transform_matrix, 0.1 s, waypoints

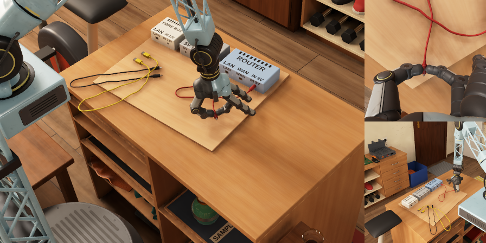R 577 -256 47, 6 -3 -100, 83 -55 6, 4, tips 0 -16 158, 30 116 164, 0 11 160, -30 113 167. Camera -303 -1198 1380, 43 54 -72, 73 -68 -8
matrix: 0.549 0.834 0.056 0.577 0.836 -0.548 -0.029 -0.256 0.006 0.062 -0.998 0.047; gripper: 0.004; thumb: 0.000 -0.016 0.158; index: 0.030 0.116 0.164; middle: 0.000 0.011 0.160; ring: -0.030 0.113 0.167

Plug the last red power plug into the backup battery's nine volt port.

matrix: 0.363 0.927 0.097 0.585 0.932 -0.362 -0.030 -0.232 0.007 0.101 -0.995 0.065; gripper: 0.000; thumb: 0.000 -0.008 0.154; index: 0.030 0.111 0.168; middle: 0.000 -0.004 0.151; ring: -0.030 0.116 0.164
